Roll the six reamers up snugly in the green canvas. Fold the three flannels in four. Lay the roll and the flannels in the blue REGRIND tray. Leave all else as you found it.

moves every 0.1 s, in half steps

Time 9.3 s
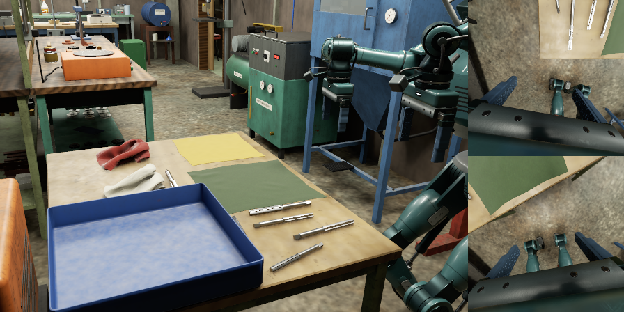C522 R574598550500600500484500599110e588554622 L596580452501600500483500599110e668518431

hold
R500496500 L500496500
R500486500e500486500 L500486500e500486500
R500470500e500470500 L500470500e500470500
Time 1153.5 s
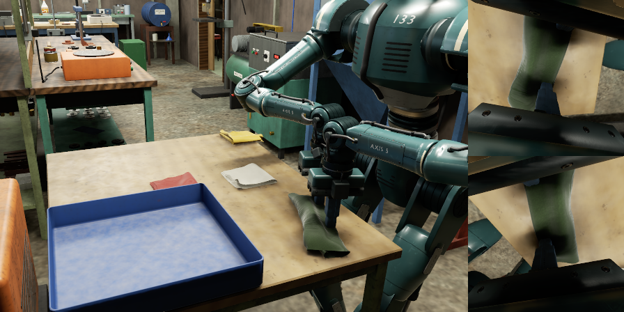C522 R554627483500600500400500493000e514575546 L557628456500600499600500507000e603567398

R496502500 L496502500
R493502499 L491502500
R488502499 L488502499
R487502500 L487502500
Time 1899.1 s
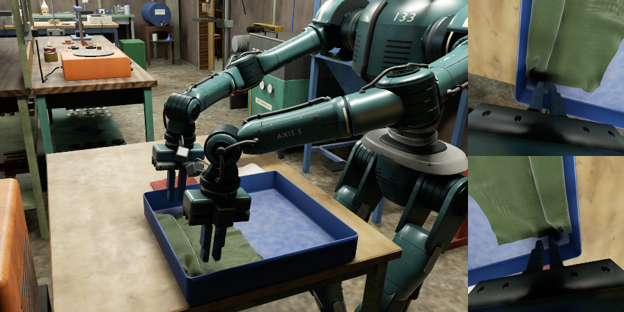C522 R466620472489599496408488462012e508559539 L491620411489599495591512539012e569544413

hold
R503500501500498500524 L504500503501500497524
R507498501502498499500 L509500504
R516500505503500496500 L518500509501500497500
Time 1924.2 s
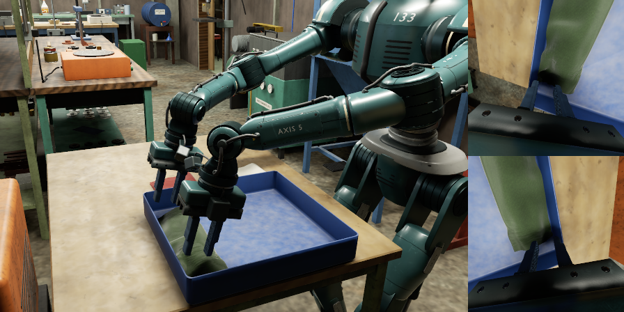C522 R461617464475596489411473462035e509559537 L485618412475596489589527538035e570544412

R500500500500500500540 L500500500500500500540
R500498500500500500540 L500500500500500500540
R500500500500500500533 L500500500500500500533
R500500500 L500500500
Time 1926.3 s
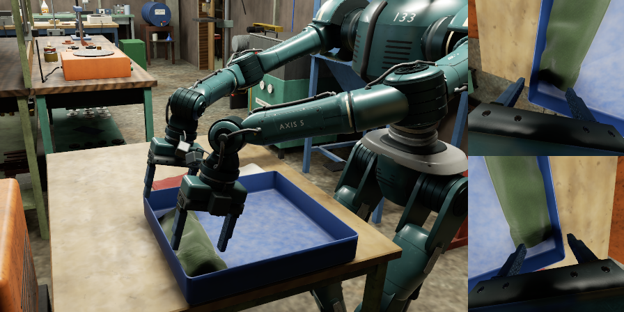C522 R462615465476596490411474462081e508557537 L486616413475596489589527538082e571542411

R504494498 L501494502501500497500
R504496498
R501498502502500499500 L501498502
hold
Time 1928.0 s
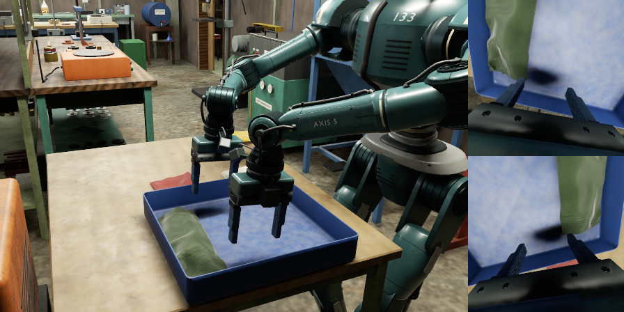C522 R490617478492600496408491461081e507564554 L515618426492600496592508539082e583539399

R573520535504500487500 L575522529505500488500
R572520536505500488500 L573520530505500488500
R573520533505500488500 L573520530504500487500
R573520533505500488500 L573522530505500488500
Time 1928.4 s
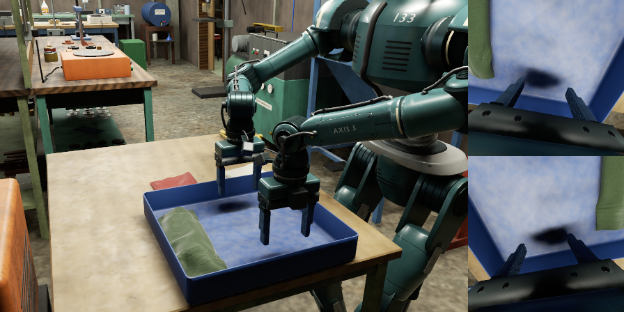C522 R504621485500600499408499461081e509569560 L528622432499600500592501539082e589540396

R570520532505500488500 L572520528504500489500
R561516528504500491500 L563516527503500492500
R551512521504500494500 L551514521504500494500
R533508512502500495500 L533510512e509498496
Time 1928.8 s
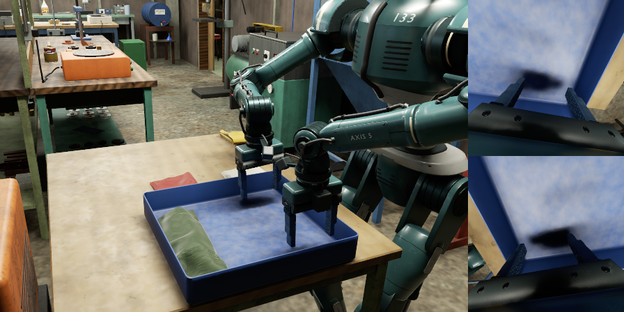C522 R519625492507600503408507461081e511573565 L544626439507600503592493539082e593543394

R517506507 L516504505501500497500e502496499
L504500503
hold
hold
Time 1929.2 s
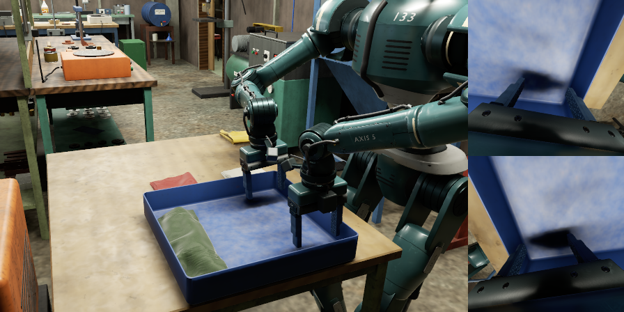C522 R521626493508600503408509461081e512574565 L546627439508600503592492539082e594542393

hold
R502500499
R503500501 L503500501
R508500503 L508500503
R512500505 L512500505
R517500507 L514500506
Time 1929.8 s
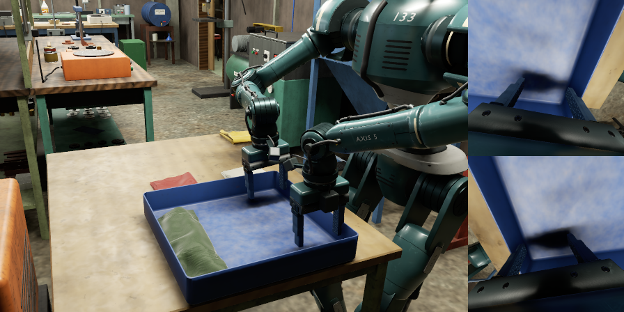C522 R522626493508600503408509461081e512574566 L547626440508600503592492539082e594542393

R518500509 L520500508
R522502509 L522500509
R525502510 L524502508
R525502510 L524502508
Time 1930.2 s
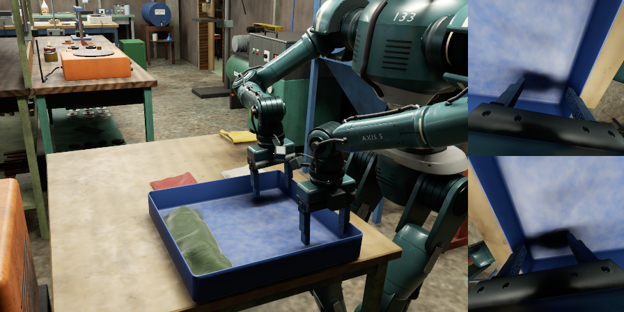C522 R526626495508600503408509461081e513575567 L551626442507600503592492539081e596542392

R523502511 L524502508
R523502511 L522502509
R523502511 L522502509
R525502510 L524502508
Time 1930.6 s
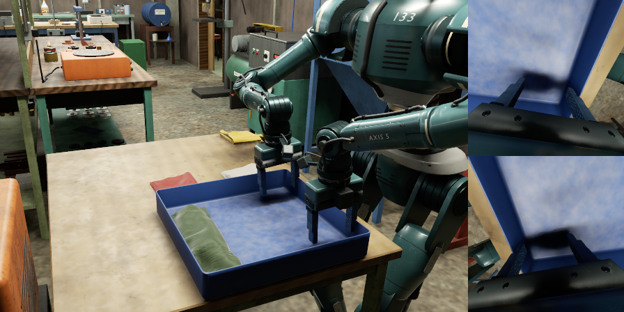C522 R531626497508600503408509461081e514576568 L555626443508600503592492539081e598543392

R523502511 L524502508
R523502511 L522502509
R522502509 L522502509
R521502510 L520502508
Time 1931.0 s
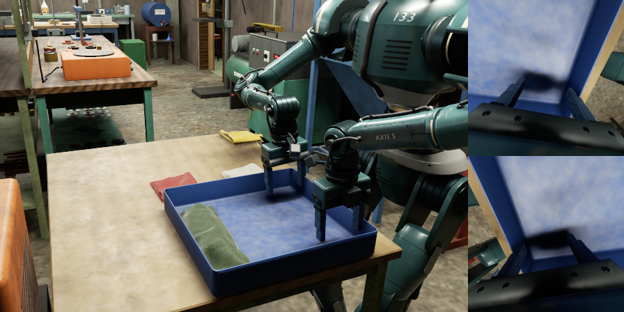C522 R535626498508600503408509461081e515577569 L560626445508600503592492539081e600543391

R517502507 L517502507
R512502505 L511502504
R508502503 L507502501
hold
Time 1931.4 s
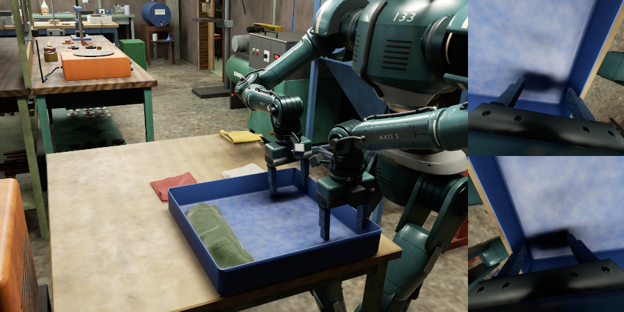C522 R537626499508600503408509461081e515578570 L562626446508600503592492539081e601543391

hold
hold
hold
R502500499501498502495 L501500502500502500495
R496498496 L496498500
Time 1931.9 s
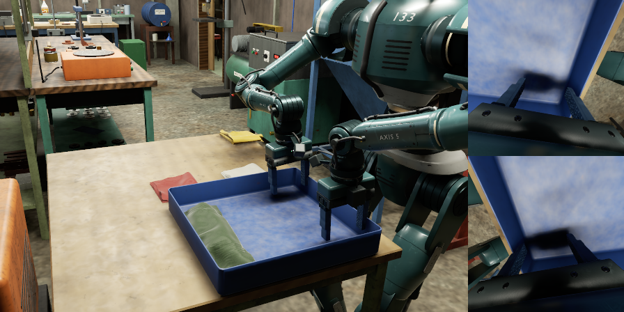C522 R537626499508600503408508461076e515578570 L562626446508600503592491539076e601544391

R484494486498500505500 L477494498497500504500e486490503
R467490474497500508500 L457490495496500509500
R453488465495500512500e484482477 L441488494496500513500
R446488460492500515500 L433488496496502515500
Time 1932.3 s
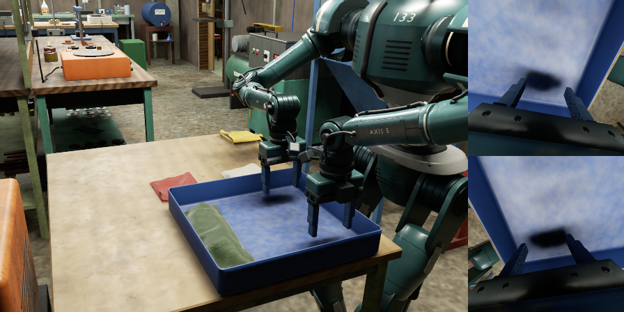C522 R530624493501600500408501461076e513576566 L552624445501600501592499539076e597542392

R444492456490498516500 L428490496496502518500
R444496456488498517500 L428492498496500520500
R447498457487498518500 L428496498497500521500
R447498457485500519500 L426498499496502524500
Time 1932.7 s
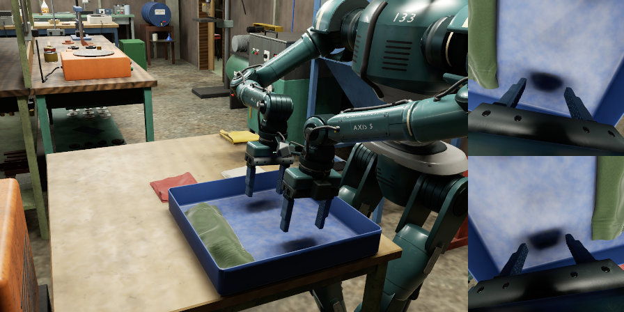C522 R518623484488599492409486460076e511573562 L537623444486599498592513538076e592542394

R445498458485500519500 L426500499496502524500e478502513
R445500458485498519500 L427500501496500524500e478502513
R447502457488498520500 L428500500496500524500
R449504456488500520500 L428502500496500522500
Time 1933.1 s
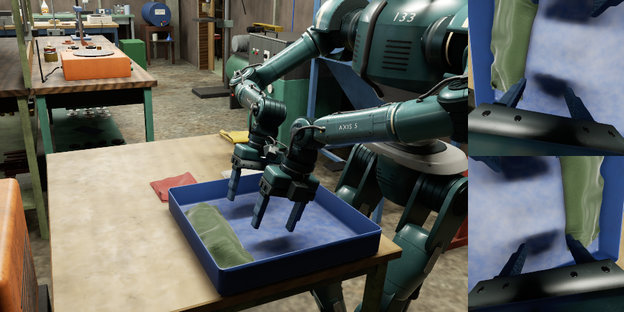C522 R507623475475595482413470462076e511572559 L521623444470595495588530537076e587544397

R448508454488500520500 L430508499496502522500
R448512459489500519500 L433514500495502521500
R453514465493500513500 L441514498496500515500
R461514472496500509500 L451512496497500508500
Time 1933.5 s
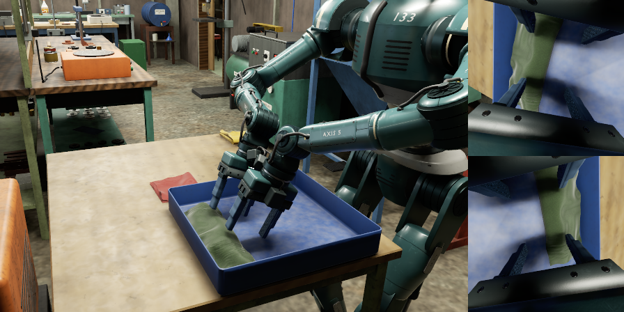C522 R496625466465590476417458464076e511572555 L507626443458590492584542535076e582548402

R474508484 L469508496498500505500
R487504493 L487504497
L497502499
hold
R500500500
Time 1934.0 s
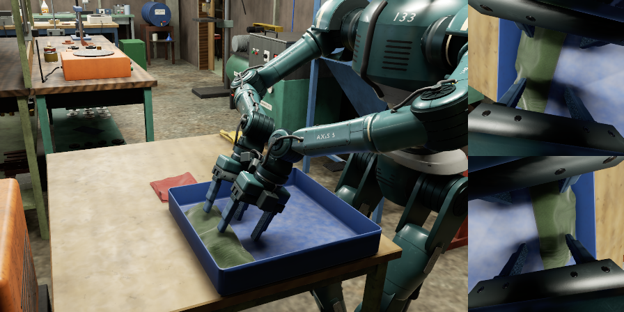C522 R494626465463590475417456464076e512572553 L504627443457590491583544535076e581549403

L500500500
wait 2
R498500501 L499500498
R497500499 L496500497
R495500498 L495500498
R494500496 L492498497
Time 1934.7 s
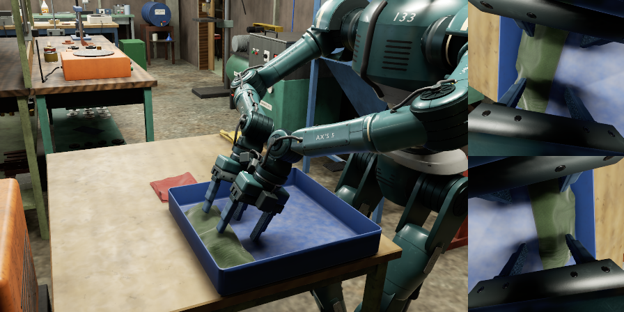C522 R493626465463590475417456464076e512572553 L504627442457590491583544534076e580549403

R492500497 L491498496
R489500496 L491500496
R489500496 L492500497
R492500497 L491500496
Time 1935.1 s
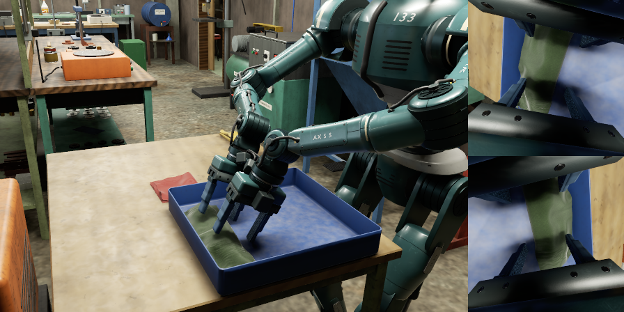C522 R491626464463590475417456464076e512572552 L502627441457590491583543535076e580549404

R492500497 L491500496
R490500498 L491500496500498500500
R489500496498500501500 L491500496
R489500496 L491500496
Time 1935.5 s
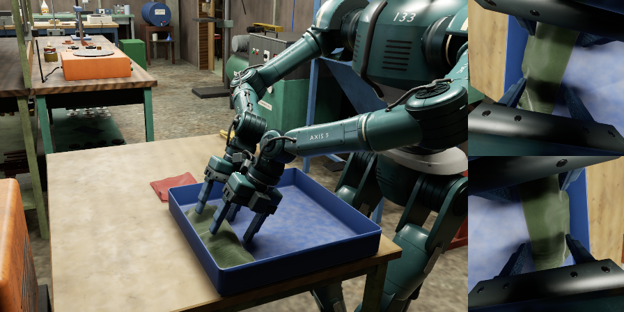C522 R489626463463590475417456465076e511571551 L500627440457590491583544535076e579549405

R489500496 L492500497
R492500497 L490500498
R492500497 L489498496e493492504
R492500497 L491498496
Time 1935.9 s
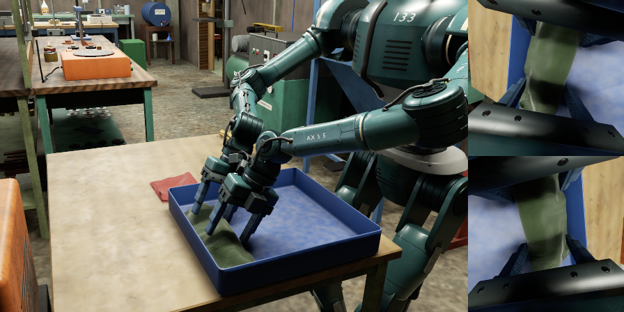C522 R487626463463589475417456465076e511571551 L498627440457590491583543535076e578548406

R492500497 L494500496
hold
L499500498
hold
hold
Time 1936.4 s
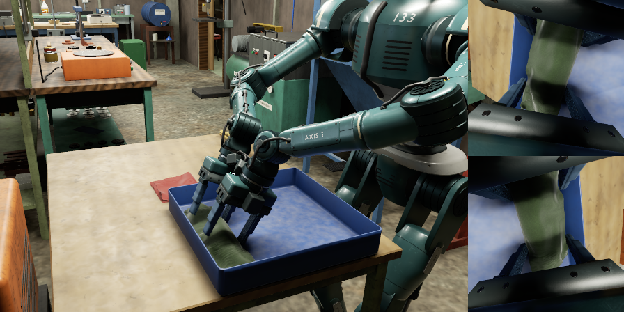C522 R486626462463589475417456465076e511571550 L497627439457590491583544535076e577548406

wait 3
R497500499501500497500 L500502500501500497500
R497502499502500495500 L498502501502500495500
R496502497503500492500 L498502501503500492500
R499502498504500489500 L498504501504500489500
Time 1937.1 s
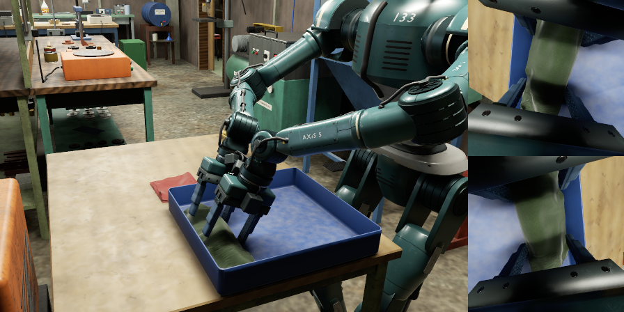C522 R486627462467591476416460464076e511570549 L497627439460591492584540536076e576548406

R497504499505502488500 L497506499505500488500
R497504499505502488500 L497506499505500488500
R497504499505500488500 L500506500505500488500
R499506498505500488500 L500504500505500488500
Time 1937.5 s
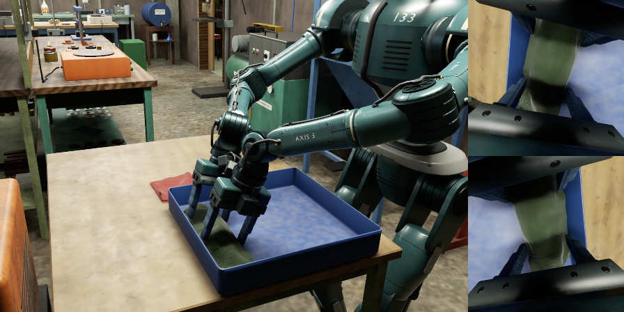C522 R485627462475595480412469463076e511569547 L497628439468595496587532537076e575548408

R499506498505500488500 L500504500504500489500
R498504501505500488500 L499506498503500487500
R498504501504500489500 L500506500504500487500
R497506499504500489500 L498504501505500488500
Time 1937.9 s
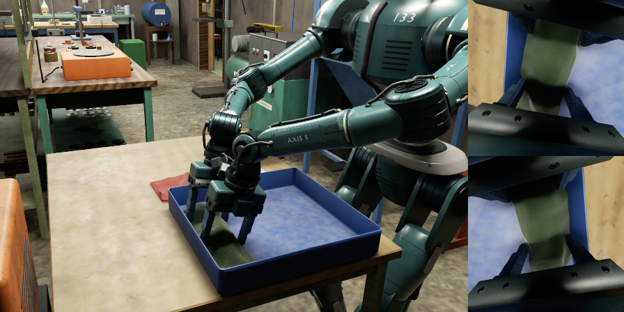C522 R485628462483597483410478462076e512568543 L496629439476597499590522538076e572549411

R497506499505500488500 L500504500505500488500
R497506499505500488500 L499506498505500488500
R500506500505500488500 L500506500505500488500
R500506500505500488500 L500506500504500487500
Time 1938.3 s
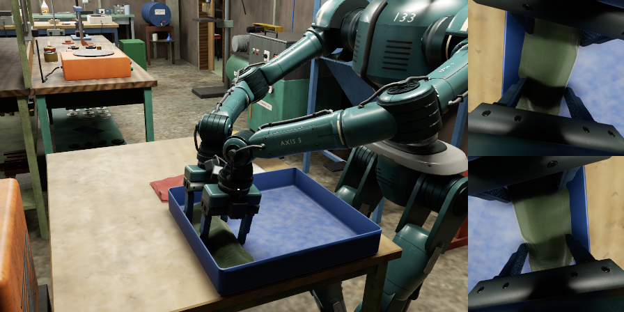C522 R485630462492599487408488462076e512567540 L496630439485599503591513539076e570550414

R500506500504500489500 L500506500504500487500
R498504501504500489500 L500506500505500488500
R500504500504500491500 L500504500504500491500
R499504498504500491500 L500504500503500492500
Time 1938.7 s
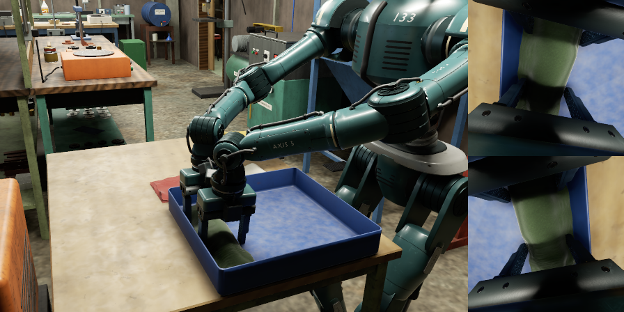C522 R485630462499600490408495461076e513566536 L496631439492600506592505539076e568551417

L500502500503500492500
R500502500501500497500
R500502500501500497500 L500502500
hold
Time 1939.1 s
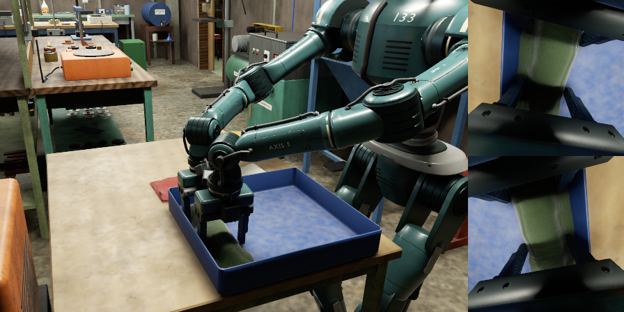C522 R485631462503600492408500461076e514566533 L496631439497600508592500539076e567552419

hold
hold
hold
R500502500500500500497 L499500498500500500497
R497504499
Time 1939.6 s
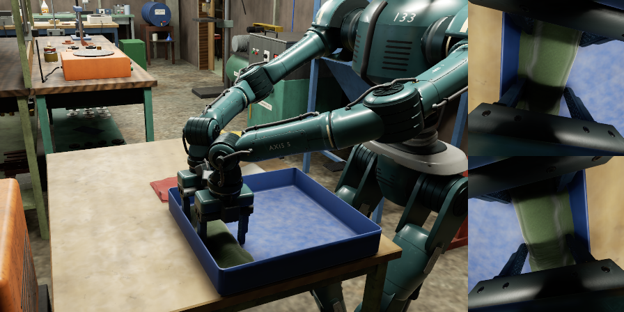C522 R485631462503600492408500461074e514566533 L496631439496600508592500539073e567552419

R497504499500500500497 L496502497500500500497
R497504499
R497504499500498500497 L497502499499500498497
R495504498 L496500500
